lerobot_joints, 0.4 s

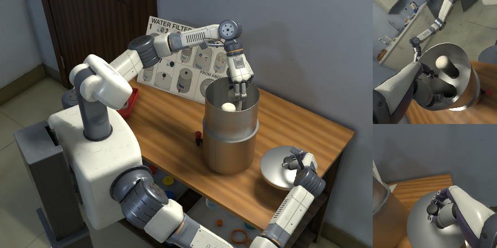R joints 39 38 -28 87 81 -58 27, 637 -164 134, -9 76 -64, 99 12 0, 26, tips 14 26 124, 23 68 125, 5 66 125, -10 43 56, -22 41 51. L joints 90 29 -69 70 115 -91 -57, 582 93 280, 0 0 -100, 23 97 0, 42, tips 16 -17 124, 24 -74 125, 7 -75 125, -9 -40 58, -21 -40 53. Torso joints 622. Camera -209 -939 1370, 36 63 -69, 86 -51 -2
{"right_j1.pos": 39.5, "right_j2.pos": 37.9, "right_j3.pos": -27.5, "right_j4.pos": 86.7, "right_j5.pos": 81.2, "right_j6.pos": -57.9, "right_j7.pos": 26.6, "right_grip.pos": 28, "right_thumb_x.pos": 14.3, "right_thumb_y.pos": 25.7, "right_thumb_z.pos": 124.3, "right_index_x.pos": 23.3, "right_index_y.pos": 67.9, "right_index_z.pos": 125.2, "right_middle_x.pos": 5.4, "right_middle_y.pos": 66.3, "right_middle_z.pos": 125.3, "right_ring_x.pos": -10.0, "right_ring_y.pos": 43.1, "right_ring_z.pos": 55.8, "right_little_x.pos": -21.9, "right_little_y.pos": 41.5, "right_little_z.pos": 50.5, "left_j1.pos": 90.3, "left_j2.pos": 28.6, "left_j3.pos": -69.3, "left_j4.pos": 70.1, "left_j5.pos": 115.3, "left_j6.pos": -90.6, "left_j7.pos": -56.9, "left_grip.pos": 44, "left_thumb_x.pos": 16.1, "left_thumb_y.pos": -17.2, "left_thumb_z.pos": 124.1, "left_index_x.pos": 24.1, "left_index_y.pos": -74.1, "left_index_z.pos": 125.3, "left_middle_x.pos": 6.6, "left_middle_y.pos": -75.0, "left_middle_z.pos": 125.0, "left_ring_x.pos": -9.4, "left_ring_y.pos": -40.3, "left_ring_z.pos": 58.3, "left_little_x.pos": -21.0, "left_little_y.pos": -39.8, "left_little_z.pos": 53.0, "t1.pos": 621.5}

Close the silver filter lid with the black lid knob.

{"right_j1.pos": 39.5, "right_j2.pos": 38.0, "right_j3.pos": -27.5, "right_j4.pos": 86.8, "right_j5.pos": 81.2, "right_j6.pos": -57.9, "right_j7.pos": 26.6, "right_grip.pos": 12, "right_thumb_x.pos": 17.5, "right_thumb_y.pos": 47.6, "right_thumb_z.pos": 117.4, "right_index_x.pos": 22.1, "right_index_y.pos": 54.0, "right_index_z.pos": 121.2, "right_middle_x.pos": 6.4, "right_middle_y.pos": 59.0, "right_middle_z.pos": 122.7, "right_ring_x.pos": -10.3, "right_ring_y.pos": 42.4, "right_ring_z.pos": 56.1, "right_little_x.pos": -21.6, "right_little_y.pos": 41.5, "right_little_z.pos": 50.4, "left_j1.pos": 90.1, "left_j2.pos": 29.9, "left_j3.pos": -69.4, "left_j4.pos": 72.6, "left_j5.pos": 114.2, "left_j6.pos": -87.8, "left_j7.pos": -52.3, "left_grip.pos": 43, "left_thumb_x.pos": 16.5, "left_thumb_y.pos": -16.1, "left_thumb_z.pos": 124.2, "left_index_x.pos": 24.2, "left_index_y.pos": -74.6, "left_index_z.pos": 125.3, "left_middle_x.pos": 6.6, "left_middle_y.pos": -75.6, "left_middle_z.pos": 125.0, "left_ring_x.pos": -9.5, "left_ring_y.pos": -40.8, "left_ring_z.pos": 57.8, "left_little_x.pos": -21.1, "left_little_y.pos": -39.9, "left_little_z.pos": 52.6, "t1.pos": 621.7}
